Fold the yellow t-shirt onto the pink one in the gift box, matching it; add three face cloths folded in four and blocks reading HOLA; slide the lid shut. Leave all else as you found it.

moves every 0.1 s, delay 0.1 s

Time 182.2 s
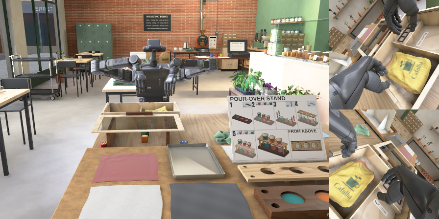C515 R460589721500600500538500407034t515522624i521571625m504572625r488572622l472574609e376554767 L502597735500600500533500594019t515471624i521437626m504437625r487437622l472435610e582554792

L487522517t500499499i500501499m501500500
L490523514500501500500t500491497i500505498m500503499
L494525509t499506502i500496501m499500501
L497526506t500498500i500501500m499500500
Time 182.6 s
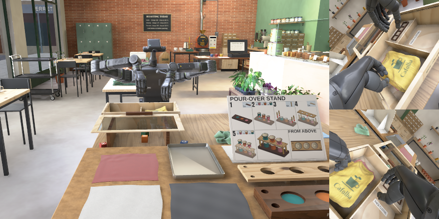C515 R460589721500600500538500407034t515522624i521571625m504572625r488572622l472574609e376554767 L497606741500600500534500594008t516463622i521442624m505438624r487437622l472435610e581557790

L499528503t501492498i500504499m500502500
L499529502t500503501i500498500m500499500e499512495
L499529502i500496501
L499526502
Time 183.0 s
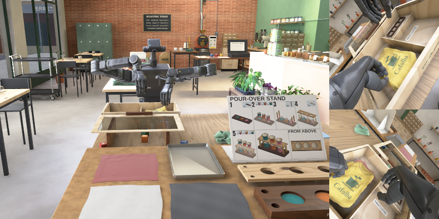C515 R460589721500600500538500407034t515522624i521571625m504572625r488572622l472574609e376554766 L496617742500600500534500594007t516462623i521441624m504439625r487437622l472435610e581562788

L500520501
L500514501
L500507501
hold
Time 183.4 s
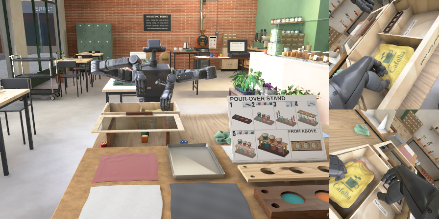C515 R460589721500600500538500407034t515522624i521571625m504572625r488572622l472574609e376554766 L496625742500600500534500594015t515468624i521438625m504437625r487437622l472435610e581566787

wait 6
L500500501
L500501501
L500502501
hold
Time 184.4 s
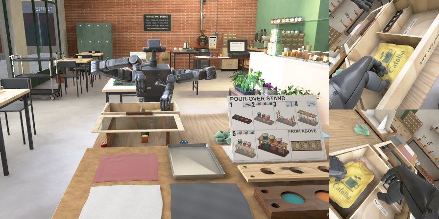C515 R460589721500600500538500407034t515522624i521571625m504572625r488572622l472574609e376554766 L496626742500600500534500594015t515468624i521438625m504437625r487437622l472435610e581566787

L500501501
L500501501
L500502501
hold
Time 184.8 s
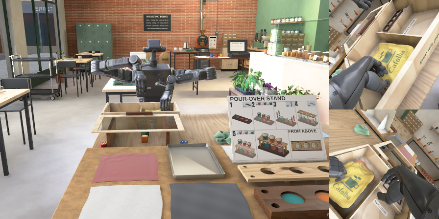C515 R460589721500600500538500407034t515522624i521571625m504572625r488572622l472574609e376554766 L496627742500600500534500594015t515468624i521438625m504437625r487437622l472435610e581567786

hold
hold
L500500501
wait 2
L500500501
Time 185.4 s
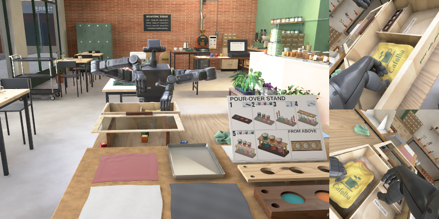C515 R460589721500600500538500407034t515522624i521571625m504572625r488572622l472574609e376554766 L496627742500600500534500594015t515468624i521438625m504437625r487437622l472435610e581567786

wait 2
Li500499501
hold
Lm500501501
hold
Lt500501501
L501500499
L502500498t500501500
L503501497
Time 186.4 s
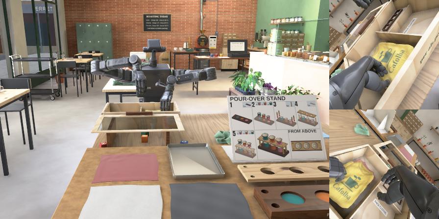C515 R460589721500600500538500407034t515522624i521571625m504572625r488572622l472574609e376554766 L496628741500600500534500594016t515469625i521438626m504438626r487437622l472435610e581567786

L503500496i500500499m500499499
L504500494
L504500494
L504500495
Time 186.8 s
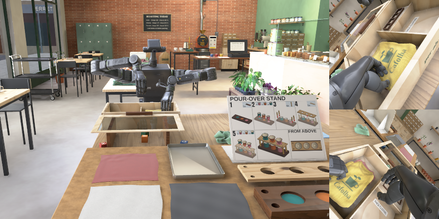C515 R460589721500600500538500407034t515522624i521571625m504572625r488572622l472574609e376554766 L498628739500600500534500594016t515469624i521438625m504438625r487437622l472435610e581568787

L503500496
L503500496t500496499r500505500l500505500
Lt501491498i500502500m500501500
L501500499t501487496i500505498m500502499
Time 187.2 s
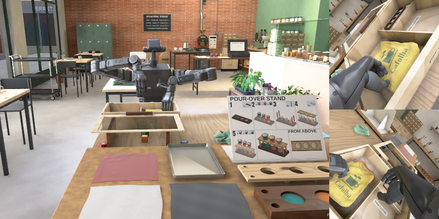C515 R460589721500600500538500407034t515522624i521571625m504572625r488572622l472574609e376554766 L499628738500600500534500594013t515466624i521439625m504438625r487440622l472438610e582568787

Li500505499
Lt500495499i500503500r500501500l500501500
Lt500501501i500499501m500500501
Lt500504502
Lt500505502m500500501r500502500l500502500
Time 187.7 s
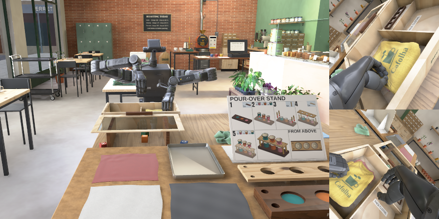C515 R460589721500600500538500407034t515522624i521571625m504572625r488572622l472574609e376554766 L499628737500600500534500594002t516458622i521442624m504440624r487442622l472440610e582568787

hold
Lt499503501
L500495501t499504501i500498501m500499501r500499500l500499500
L500488501t499508501i500494501m500495501r500493500l500493500
L500479500499499499500t500512501i500490501m500492501r500488500l500490500
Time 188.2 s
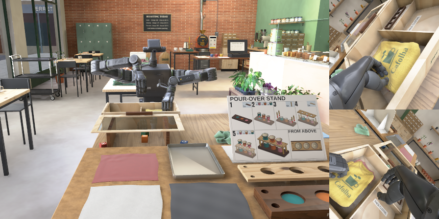C515 R460589721500600500538500407034t515522624i521571625m504572625r488572622l472574609e376554766 L499628737500600500534500594008t515463623i521441625m504440625r487444622l472441610e582568787

L500472500t500511501i500491500m500492500r500488500
L500467500i500494500l501492500
L500464499
L503464496500499500500e500483505
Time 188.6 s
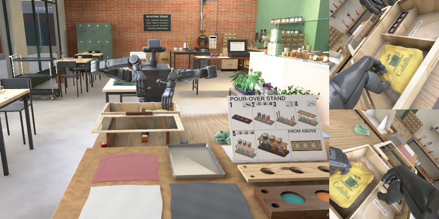C515 R460589721500600500538500407034t515522624i521571625m504572625r488572622l472574609e376554766 L499617737501600499533500594028t515475625i521431625m504431625r487431622l472430610e581562788

L506464493t500501500e500482506
L509465490500498500500e501485506
L512466488e501487507
L515467486500498500500
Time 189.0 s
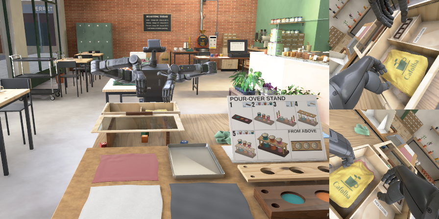C515 R460589721500600500538500407034t515522624i521571625m504572625r488572622l472574609e376554766 L501603734500600499531500595030t515475625i521431625m504431625r487430622l473429610e581556791

L518468483500497500500
R500498501 L519469481500497500500
L519474483500498500500
L516480486500498500500
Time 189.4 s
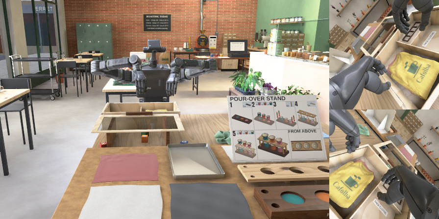C515 R460589721500600500538500407034t515522624i521571625m504572625r488572622l472574609e376554766 L509590726500600500528500596030t515476625i521431625m504431625r487430622l473428610e582553793

L512485489
L507491493
hold
hold
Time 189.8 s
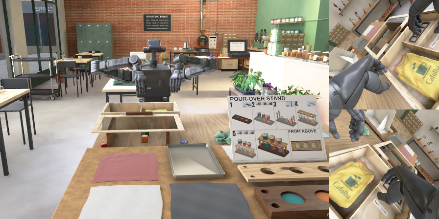C515 R460589721500600500538500407034t515522624i521571625m504572625r488572622l472574609e376554766 L513586723500600500527500596030t515476625i521431625m504431625r487430622l473428610e582552793

L500499501
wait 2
B500503500
B500508500
B501515499
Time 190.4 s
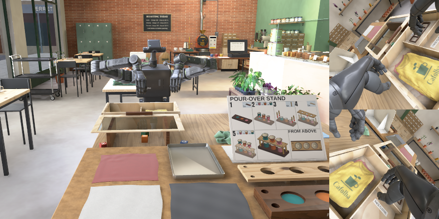C515 R461589721500600500538500407034t515522624i521571625m504572625r488572622l472574609e377554767 L513586723501600500527500596030t515476625i521431625m504431625r487430622l473428610e583552793

B502521499
B502527498
B502533498
B502538498
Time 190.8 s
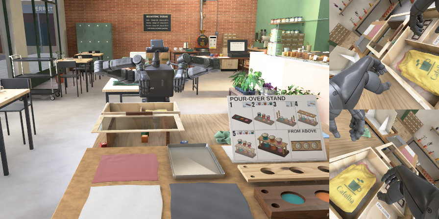C515 R471589722500600500537500407034t515522624i521571625m504572625r488572622l472574609e387554767 L524586723501600500527500596030t515476625i521431625m504431625r487430622l473428610e593553793

B502543498
B502547497
B503552497
B504556497
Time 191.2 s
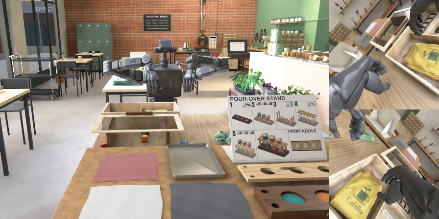C515 R489589724500600500537500407034t515522624i521571625m504572625r488572622l472574609e405554770 L542586724501600500528500596030t515476625i521431625m504431625r487430622l473428610e612552794

B504560497
B504564496
B504568496
B504570496
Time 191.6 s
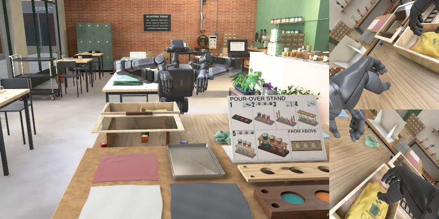C515 R510589725500600500536500407034t515522624i521571625m504572625r488572622l472574609e430554772 L563586725501600500529500596030t515476625i521431625m504431625r487430622l473428610e637552794

B504571497
B504573496
B505574496
B505576496
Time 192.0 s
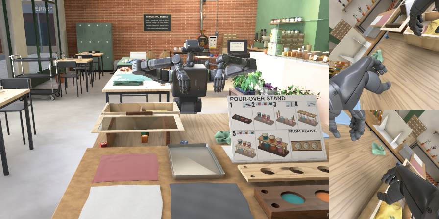C515 R543589726500600500535500406034t515522624i521571625m504572625r488572622l472574609e460554774 L595586726501600500530500595030t515476625i521431625m504431625r487430622l473428610e667552794

B505576496
B504577495
B504575496
B504574496
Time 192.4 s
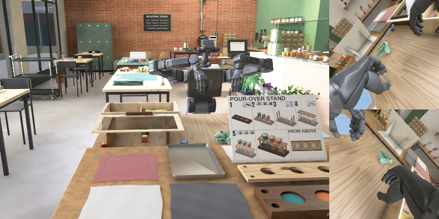C515 R573589727500600500534500406034t515522624i521571625m504572625r488572622l472574609e490554776 L625586726500600500531500595030t515476625i521431625m504431625r487430622l473428610e697552793

B505573496
B505570496
B504568497
B504565496
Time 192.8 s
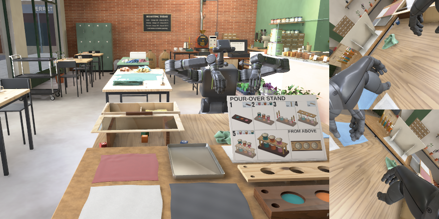C515 R601589728500600500533500405034t515522624i521571625m504572625r488572622l472574609e519554778 L653586726500600500532500595030t515476625i521431625m504431625r487430622l473428610e726553793

B504562496
B503558497
B503553498
B503549497
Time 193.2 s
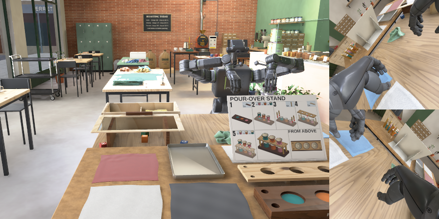C515 R624589729500600500532500405034t515522624i521571625m504572625r488572622l472574609e542554779 L677586726500600500533500594030t515476625i521431625m504431625r487430622l473428610e750552792

B503544497
B502539498
B502535498
B502529498
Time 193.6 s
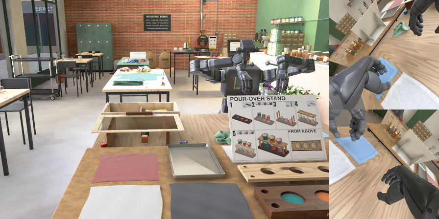C515 R638589728500600500531500405034t515522624i521571625m504572625r488572622l472574609e558554780 L691586726500600500534500594030t515476625i521431625m504431625r487430622l473428610e766552791

B501523499
B501517499
B500511499
B500505500
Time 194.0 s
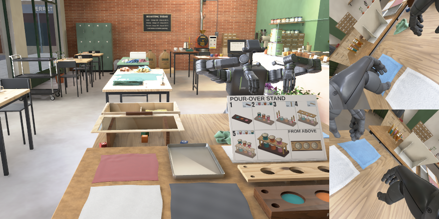C515 R647589729500600500531500405034t515522624i521571625m504572625r488572622l472574609e566554780 L700586726500600500534500594030t515476625i521431625m504431625r487430622l473428610e773552790

hold
hold
hold
hold
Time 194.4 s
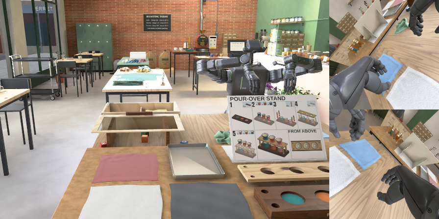C515 R647589729500600500531500405034t515522624i521571625m504572625r488572622l472574609e566554780 L700586726500600500534500594030t515476625i521431625m504431625r487430622l473428610e774552791

hold
R506502504t500499500i500501500m500501500r500501500l500501500 L506502505500499500500t500503500i500497500m500497500r500497500l500497500
R512505507 L513506509499498500500
R520510510499501500500i500501500 L521512514499496500500
